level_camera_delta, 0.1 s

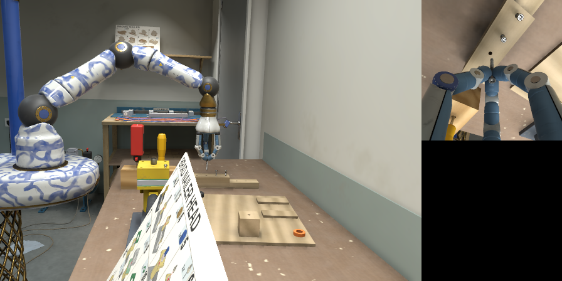R -4 286 1227, 1 100 0, 15 -1 -99, 1, tips 0 -9 145, 8 5 145, -7 4 145. Base. Camera 400, 1 18 98, 100 -3 0

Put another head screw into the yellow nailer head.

R495476466500500500499t500502499i497499499m503499499
